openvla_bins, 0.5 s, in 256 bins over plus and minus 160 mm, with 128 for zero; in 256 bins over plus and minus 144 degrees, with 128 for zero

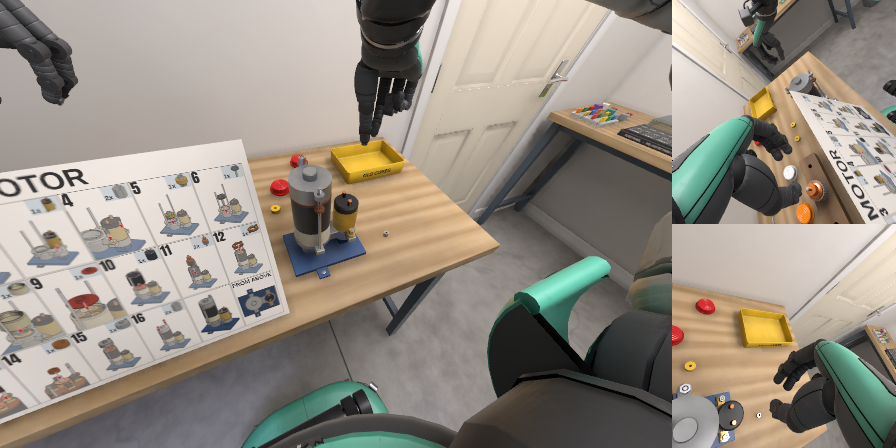R 50 -147 354, -6 67 74, 31 -69 65, 18, tips 15 31 124, 24 63 125, 6 63 125, -10 41 66, -21 39 60. L -325 -138 229, -6 66 75, -91 26 -31, 36, tips 15 -21 124, 24 -73 125, 6 -72 125, -10 -40 66, -22 -39 59. Base. Camera 423, 5 -67 -74

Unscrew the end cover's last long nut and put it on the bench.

63 128 124 125 164 168 47 128 128 128 128 128 128 128 128 128 128 128 128 128 128 128 128 128 128 128 128 128 98 128 128 128 128 128 128 128 128 128 128 128 128 128 128 128 128 128 128
